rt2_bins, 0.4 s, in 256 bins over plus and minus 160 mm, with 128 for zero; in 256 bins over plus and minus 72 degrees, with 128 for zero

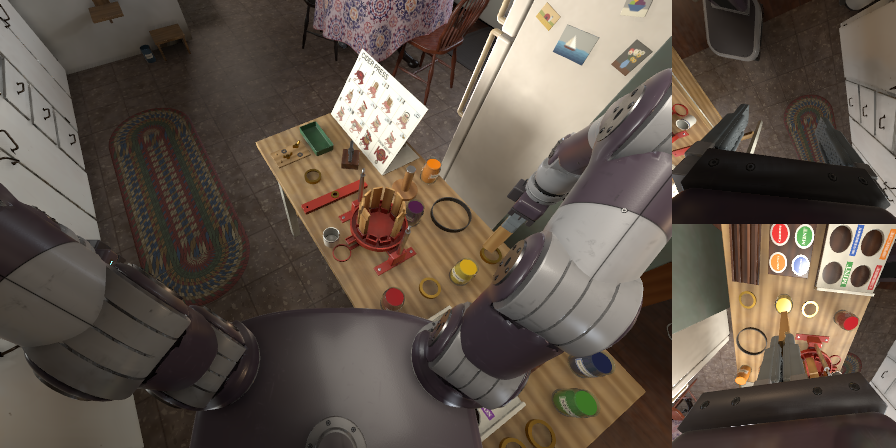R 355 -409 361, 0 -2 -100, -72 70 -1, 7. L 211 436 371, 0 1 -100, 1 100 1, 94. Base. Camera 8 -1 964, 50 0 -87, -1 -100 0

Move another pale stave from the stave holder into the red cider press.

0 161 217 143 127 129 142 255 128 129 128 128 128 128 0 128 128 128
